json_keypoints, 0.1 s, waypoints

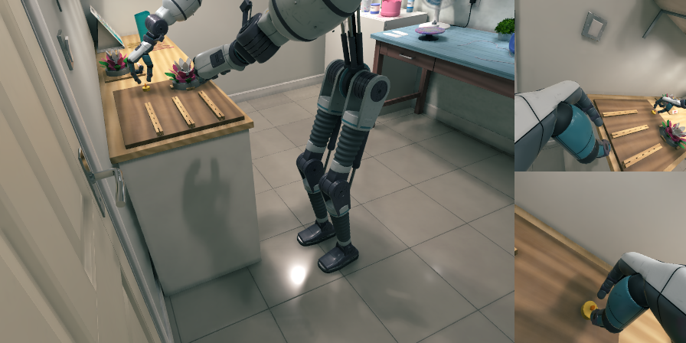R 646 -646 874, 1 0 -100, 100 -4 1, 11, tips 21 36 153, 23 81 155, 9 54 93. L 512 112 1080, -25 -79 -57, -97 20 14, 16, tips 22 -32 153, 23 -83 155, 9 -55 92. Base. Camera 791 1078 1398, -31 -77 -56, -91 41 -7
{"right": {"points": [645.1, -645.6, 993.7, 630.2, -645.1, 873.6, 661.3, -646.5, 873.8], "thumb": [21.4, 35.8, 153.3], "index": [23.0, 80.6, 154.9], "middle": [8.8, 54.2, 93.2]}, "left": {"points": [541.4, 206.0, 1147.8, 494.4, 115.2, 1082.4, 529.4, 108.0, 1077.2], "thumb": [21.7, -32.5, 153.2], "index": [22.6, -83.5, 155.3], "middle": [8.7, -54.6, 92.5]}, "base": [0.0, 0.0, 0.000]}

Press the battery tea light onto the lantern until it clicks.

{"right": {"points": [646.0, -645.3, 973.5, 630.7, -645.2, 853.4, 662.9, -646.3, 853.6], "thumb": [21.2, 35.8, 153.0], "index": [22.6, 80.4, 154.8], "middle": [8.4, 54.0, 93.2]}, "left": {"points": [541.5, 205.6, 1147.3, 494.3, 114.5, 1082.4, 529.7, 107.2, 1077.2], "thumb": [21.6, -32.6, 153.2], "index": [22.7, -83.7, 156.0], "middle": [8.6, -54.8, 92.1]}, "base": [0.5, -0.3, 0.000]}
